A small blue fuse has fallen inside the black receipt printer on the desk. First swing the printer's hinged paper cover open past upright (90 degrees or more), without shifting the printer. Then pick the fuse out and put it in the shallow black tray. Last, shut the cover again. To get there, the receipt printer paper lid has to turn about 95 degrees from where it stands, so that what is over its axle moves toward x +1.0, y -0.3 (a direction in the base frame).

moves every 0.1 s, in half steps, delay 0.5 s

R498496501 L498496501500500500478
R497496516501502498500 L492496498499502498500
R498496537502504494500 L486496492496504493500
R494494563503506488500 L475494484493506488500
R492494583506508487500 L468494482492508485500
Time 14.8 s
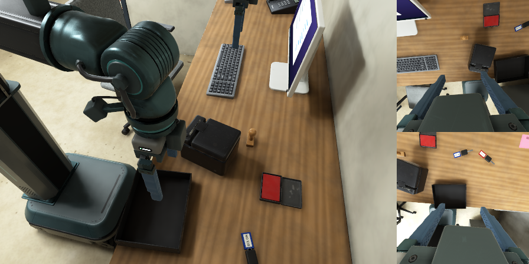C551 R488604309500600500476500403080e465541321 L533604423499600500477500403080e508541429

R495492596506512485500 L461492478490510483500
R496492601507512483500 L460490474490512478500
R494490605508512481500 L458488471490512478500
R494490605507512483500 L457484471490512476500
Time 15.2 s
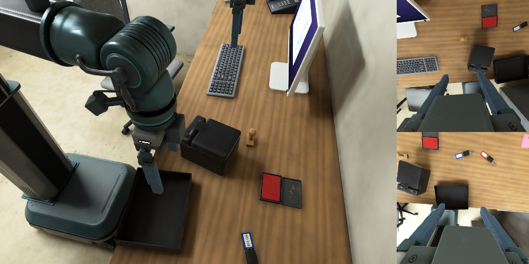C551 R488604314503600501474501403080e464541323 L531604422503600498475499403058e505541429

R494488605509510484500 L456482473490512476500
R495486603509510484500 L456480473490512476500
R495486603509510482500 L458478473492512477500
R495484603511512484500 L456476473492512477500
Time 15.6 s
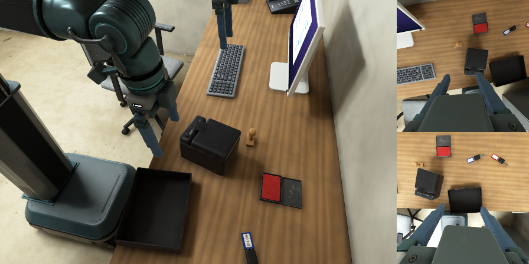C551 R487603336516599505466510406080e453541342 L523602416517598490466496406058e487541429

R494484600511510484500 L459476476492512479500
R495484594511510484500 L465478477493510481500
R496486578508508488500 L472482481496508484500
R495488559507506492500 L477484485498504487500
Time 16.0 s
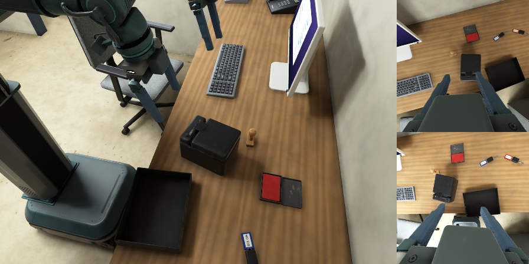C551 R487601358528596509461519410080e445541359 L514599410533593481458497409058e469541429

R496490534504504495500 L486488492498502491500
R498494514
L496496499
hold
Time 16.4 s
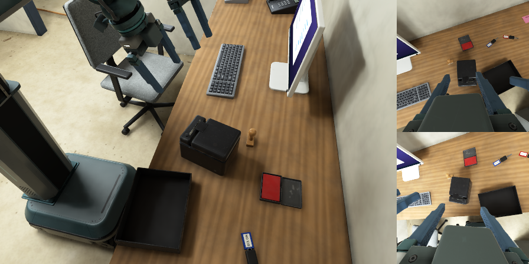C551 R486598377538592512457530415080e437541373 L507595405543586475451499413058e455541429

hold
hold
hold
L496498501
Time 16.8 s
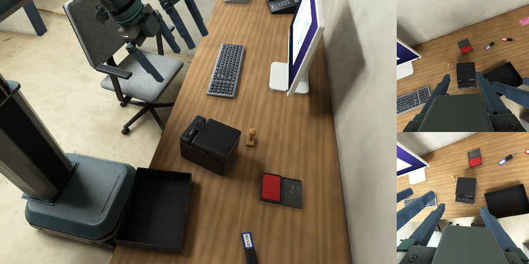C551 R486598382541590513456532416080e436541376 L505594404546585474450500413058e452541429

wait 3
R496498501 L498498501
R498504501e498508499 L498504501e499508502
R498512501e498516499 L496512501e499516502
R498520501e498524499 L496522501e499524502
R498528501e498532499 L498528501e499532502
R498536501e499538498 L498536499e502538501
R498542499e501542498 L498542499e502542501
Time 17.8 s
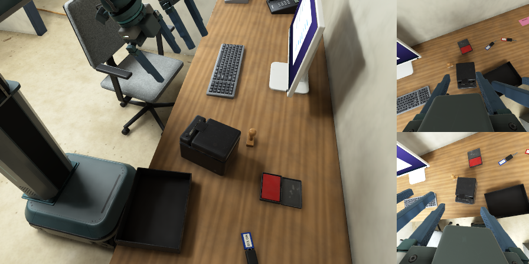C551 R486598382540591513456532416080e436541376 L505594404546585474450500413058e452541429

R496550499e502546499 L498550499e504546499
R496556499e506546500 L498556501e509546498
R498554501e506546502 L498554501e506546500
R498552501501500496500e502544501 L496552501e502544501
